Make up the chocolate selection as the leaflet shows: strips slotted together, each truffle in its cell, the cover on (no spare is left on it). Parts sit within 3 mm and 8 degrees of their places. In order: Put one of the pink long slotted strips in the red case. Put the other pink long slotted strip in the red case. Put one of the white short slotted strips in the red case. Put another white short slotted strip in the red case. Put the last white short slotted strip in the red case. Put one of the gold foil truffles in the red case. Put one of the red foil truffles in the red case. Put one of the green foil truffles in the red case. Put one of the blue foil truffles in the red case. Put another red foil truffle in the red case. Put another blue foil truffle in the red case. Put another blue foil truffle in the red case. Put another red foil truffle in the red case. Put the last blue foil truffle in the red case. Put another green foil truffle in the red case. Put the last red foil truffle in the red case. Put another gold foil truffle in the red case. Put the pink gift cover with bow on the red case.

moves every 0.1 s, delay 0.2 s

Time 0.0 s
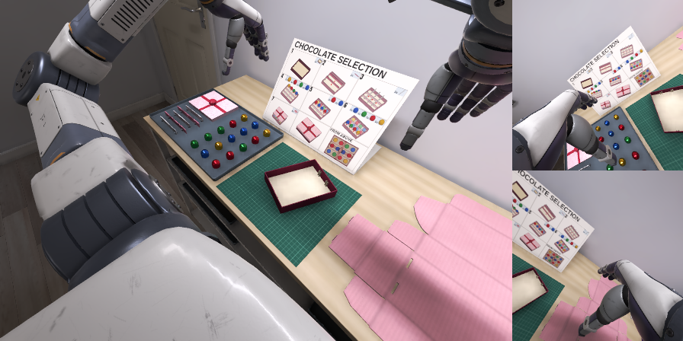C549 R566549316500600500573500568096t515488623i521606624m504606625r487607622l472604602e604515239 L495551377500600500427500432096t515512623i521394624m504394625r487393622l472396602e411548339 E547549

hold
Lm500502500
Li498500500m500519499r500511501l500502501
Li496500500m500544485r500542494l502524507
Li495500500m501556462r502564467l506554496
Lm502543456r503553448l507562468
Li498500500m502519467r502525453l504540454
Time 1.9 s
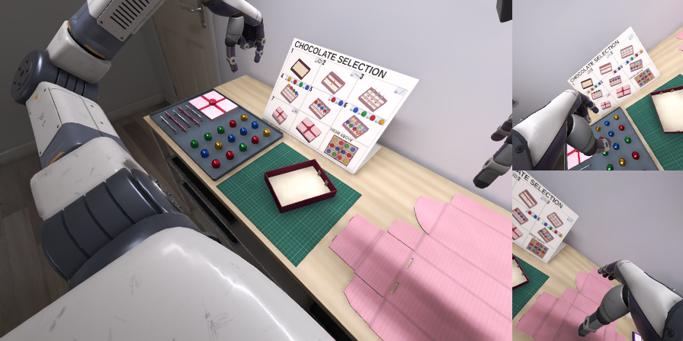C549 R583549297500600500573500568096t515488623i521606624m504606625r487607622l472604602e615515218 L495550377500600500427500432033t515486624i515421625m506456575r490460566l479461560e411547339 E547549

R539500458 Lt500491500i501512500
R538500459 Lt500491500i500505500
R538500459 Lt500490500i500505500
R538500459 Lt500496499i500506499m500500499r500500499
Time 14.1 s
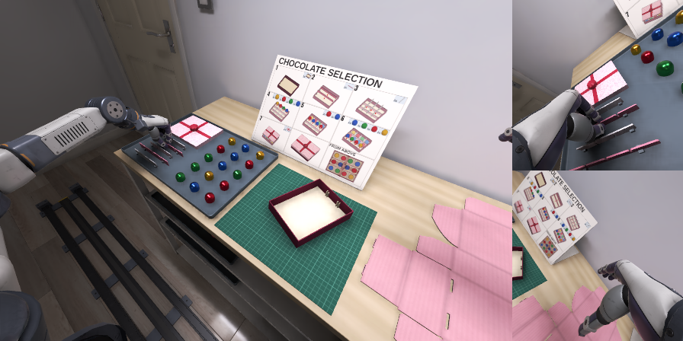C544 R605551310500600500526500597096t515488623i521606624m504606625r487607622l472604602e640540224 L421614401505599509448510415000t515461625i516447626m506456574r490460566l478461559e381566299 E515544

L500502500t501493498i501506498m500500497
L500503500t501494499m500500497r500500497
Lm500500497r500499498l500499498
L500501500
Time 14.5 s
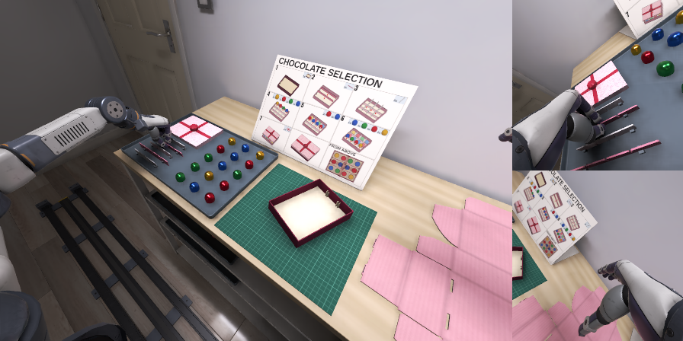C544 R605551310500600500526500597096t515488623i521606624m504606625r487607622l472604602e640540224 L421614401505599509448510415000t515462624i517449625m506456571r490460563l479461557e381566299 E515544

L500494500
L500486500
L500478499500501500500
L503474498500502500500
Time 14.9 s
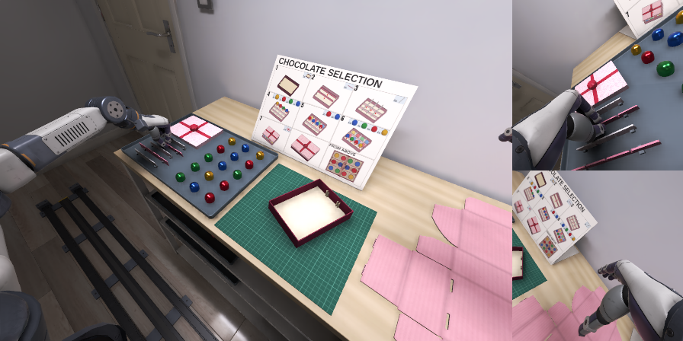C544 R605551310500600500526500597096t515488623i521606624m504606625r487607622l472604602e640540224 L421613401505599509448510415000t515462625i517449625m506456568r490459561l479460555e381566299 E515544

L513474492500507500500
L525478486500512501500
L534485481500517501500e501495503
L538492478499519501500e502497503
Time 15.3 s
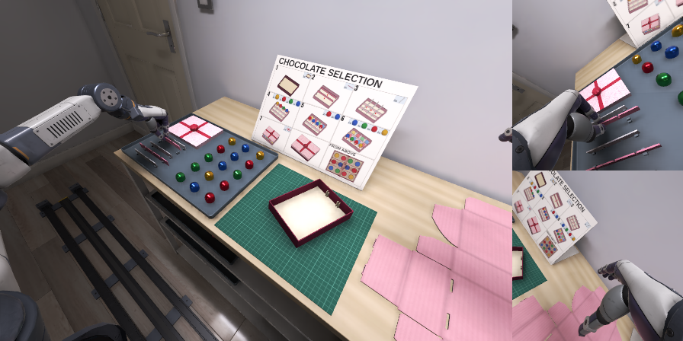C544 R605551310500600500526500597096t515488623i521606624m504606625r487607622l472604602e640540224 L423604400506599509445510417000t515462625i517450625m506456568r490459561l479460555e381564299 E515544

L539498477499520501500t501492497i500503499r500499499e504501505
L540500477499521500500e505503505
L540501477499521500500
L540501477499520500500
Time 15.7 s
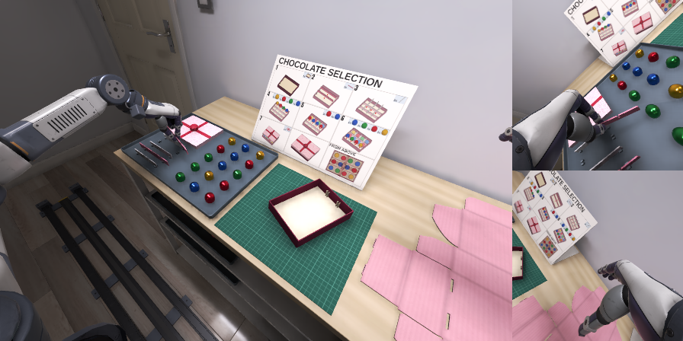C544 R605551310500600500526500597096t515488623i521606624m504606625r487607622l472604602e640540224 L437600392505600507426509433000t515462625i517450625m506456568r490459561l479460555e381562300 E515544

L540501477500520500500
L540501477500520500500
L539502477500521500500
L539502477499520500500
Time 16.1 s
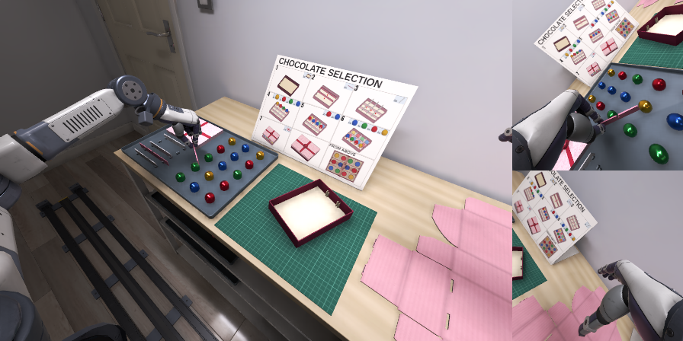C544 R605551310500600500526500597096t515488623i521606624m504606625r487607622l472604602e640540224 L453600382507600505410508457000t515462625i517449625m506456568r490458561l479460555e385564304 E515544

L539501477499520500500e515503514
L540500477500520499500
L539501477500520499500
L540501477500520499500
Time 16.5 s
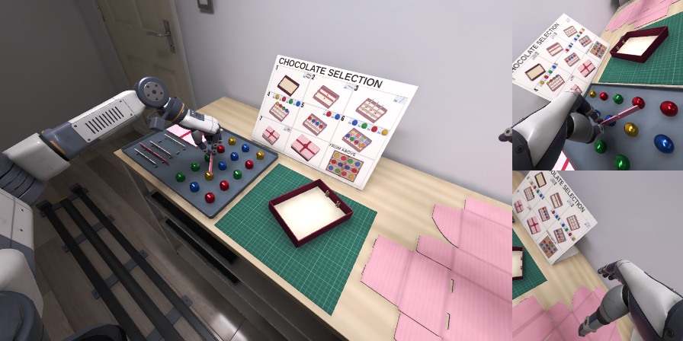C544 R605551310500600500526500597096t515488623i521606624m504606625r487607622l472604602e640540224 L469601373508600502402508484000t515462625i517449625m506456568r490458561l479460555e390567309 E515544

L539501478500520500500
L539501477500520499500
L539501477500520499500
L539501477500520499500e530503517
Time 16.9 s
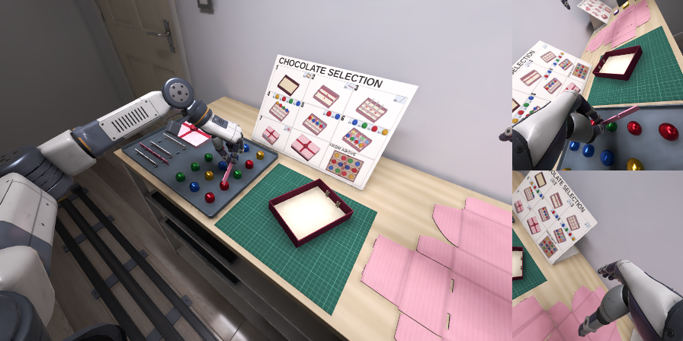C544 R605551310500600500526500597096t515488623i521606624m504606625r487607622l472604602e640540224 L485601364509600501401509512000t515462624i517449625m506456568r490458561l479460555e399569315 E515544

L540501477500520499500e532501517
L540501477500520499500
L539502477500520499500
L539501477500520499500
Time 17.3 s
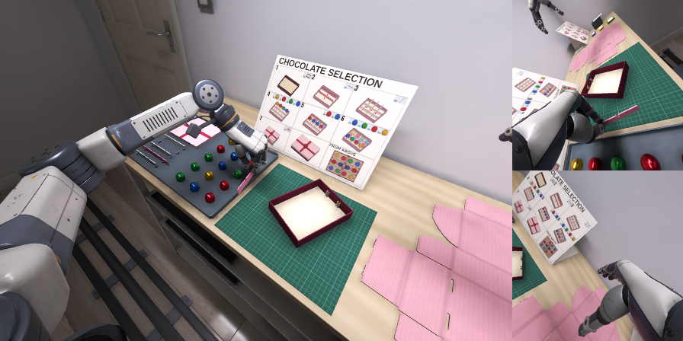C544 R605551310500600500526500597096t515488623i521606624m504606625r487607622l472604602e640540224 L501602354510599498408510539000t515462624i517449625m506456568r490458561l479460555e410571322 E515544

L540501477501520498500
L539501477501520498500
L538501477501519498500
L535501480500518499500e538498506
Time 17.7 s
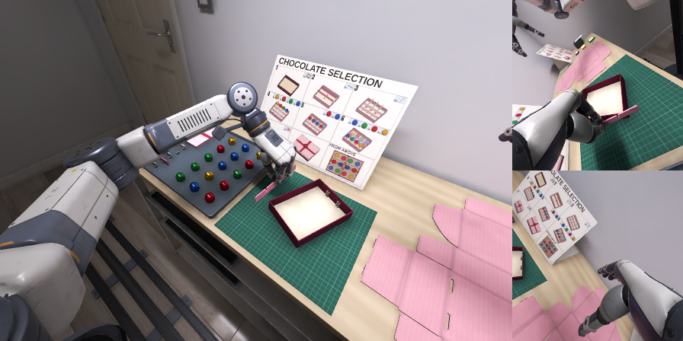C544 R605551310500600500526500597096t515488623i521606624m504606625r487607622l472604602e640540224 L517602345511599496423511563000t515462624i517449625m506456568r490458561l479460555e426573327 E515544

L527501485500514499500
L518500489500509499500
L509500494500504499500
hold
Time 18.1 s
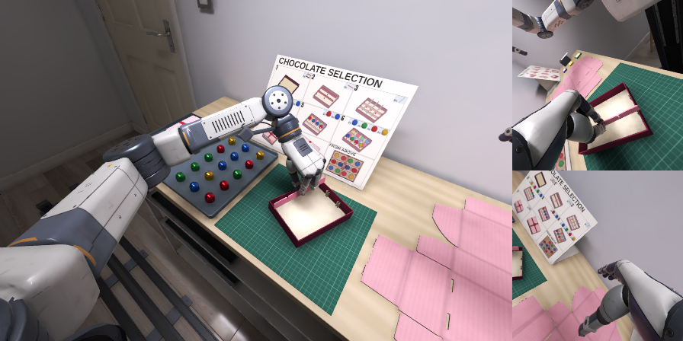C544 R605551310500600500526500597096t515488623i521606624m504606625r487607622l472604602e640540224 L530602337511599494441512580000t515462624i517449625m506456568r490458561l479460555e441573330 E515544

hold
hold
hold
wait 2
L501502500503500502500
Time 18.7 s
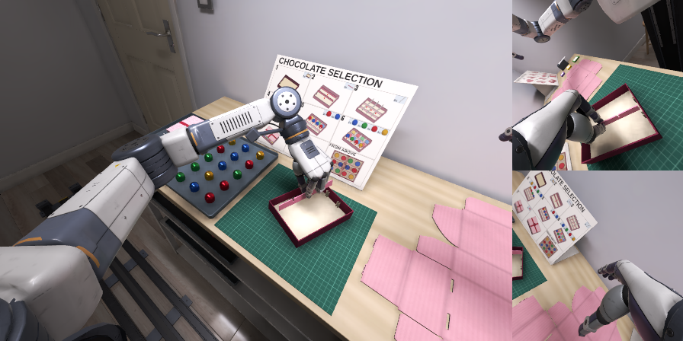C544 R605551310500600500526500597096t515488623i521606624m504606625r487607622l472604602e640540224 L533602335512599493444512582000t515462624i517449625m506456568r490458561l479460555e444573330 E515544

L502504499506499503500
L502506499507499503500
L501506499505499502500
L499506499
L498506499501500501500
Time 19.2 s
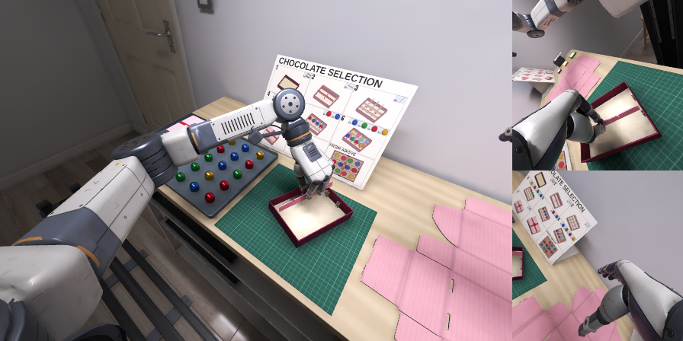C544 R605551310500600500526500597096t515488623i521606624m504606625r487607622l472604602e640540224 L533604335508600500443504582000t515461624i517449625m506456568r490458561l479460555e444572331 E515544

L499506500499500502500
L500505500498500504500
L501506500497500505500
L501507500498500504500
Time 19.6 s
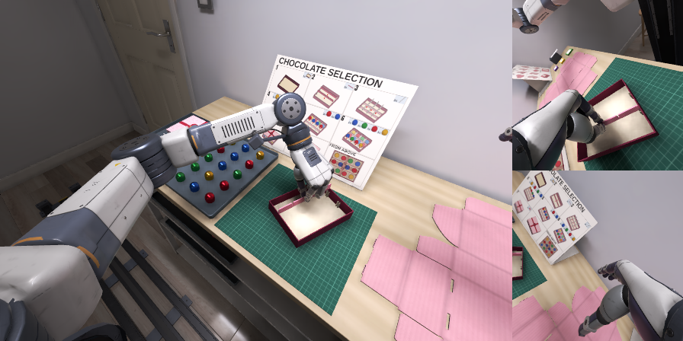C544 R605551310500600500526500597096t515488623i521606624m504606625r487607622l472604602e640540224 L533606335507600502443503582000t515461624i517449625m506456568r490458561l479460555e444572330 E515544

L501509501
L500511500
L500513500
L500512500
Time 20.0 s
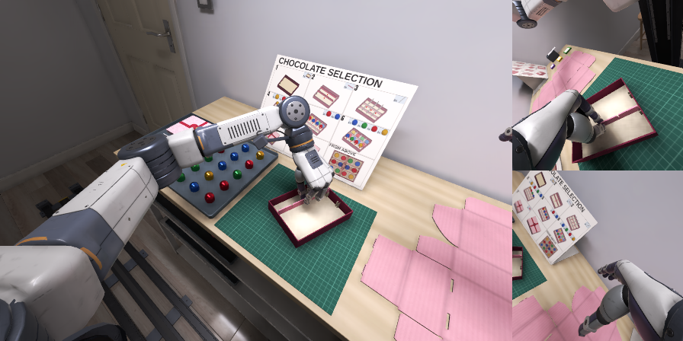C544 R605551310500600500526500597096t515488623i521606624m504606625r487607622l472604602e640540224 L533609335502600499443502582000t515461624i517449625m506456568r490458561l479460555e447573330 E515544

hold
L500503500
hold
hold
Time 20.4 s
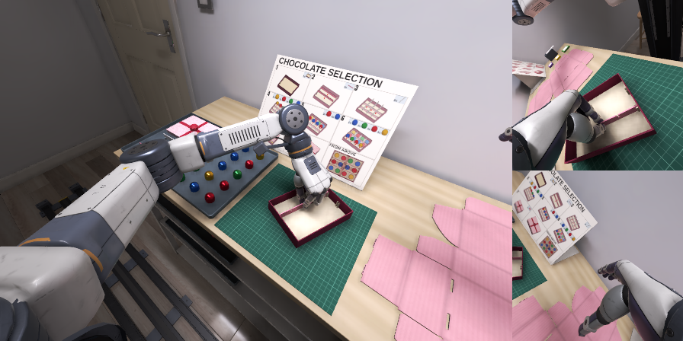C544 R605551310500600500526500597096t515488623i521606624m504606625r487607622l472604602e640540224 L533613335502600499443502582000t515461624i517449625m506456568r490458561l479460555e447575330 E515544

L500500500
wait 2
Lt500496499i500502499
Lt500499500i500499500
Lt500502500i500498501
Lt500504500i499495501
Lt500507499i498488500m500500502r500500501l500500501
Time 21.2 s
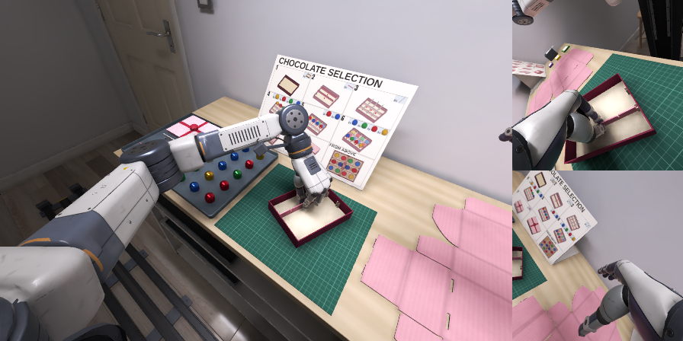C544 R605551310500600500526500597096t515488623i521606624m504606625r487607622l472604602e640540224 L533613335502600499443502582000t515463625i517449625m506456568r490458561l479460555e446575330 E515544

Lt500507499i498487499m500500503r500500502l500500502
Lt500502500i499491499m500500504
Lt500499500i500498499r500500502l500500502
L500494500i500501500m500500502r500500502l500500502
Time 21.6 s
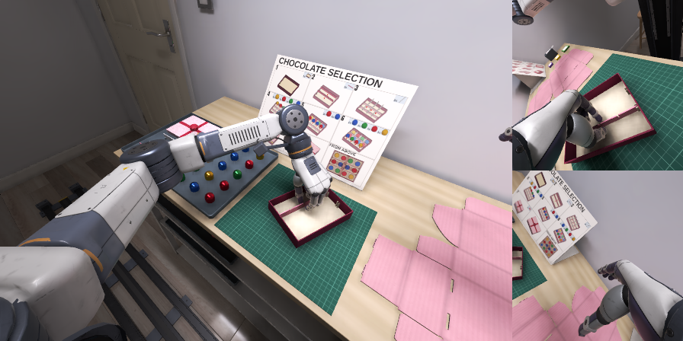C544 R605551310500600500526500597096t515488623i521606624m504606625r487607622l472604602e640540224 L533613335502600499443502582006t515469624i516439625m506456571r490459562l478460556e446575330 E515544

L500482500t500498500
L494472503500497500500m500500502r500500502e493484504
L484469507500492500500r500501501
L471475513501486500500r500501501l501501501
